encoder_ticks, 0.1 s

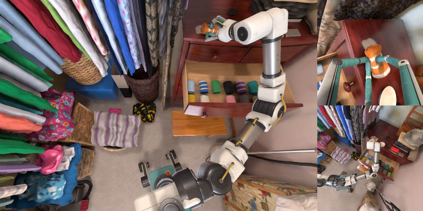R joints 108 68 -48 84 -111 90 -103, 717 -483 1144, 74 -9 -67, 20 -91 35, 10, tips 0 -9 198, 13 14 200, -5 -3 196. Torso joints 179. Base. Camera 233 -30 1669, 34 -12 -93, -34 -94 0
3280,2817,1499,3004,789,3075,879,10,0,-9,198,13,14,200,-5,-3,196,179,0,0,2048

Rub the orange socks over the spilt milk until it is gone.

3290,2752,1484,3020,752,3092,945,0,0,2,193,-8,-4,191,7,-4,192,179,0,0,2048
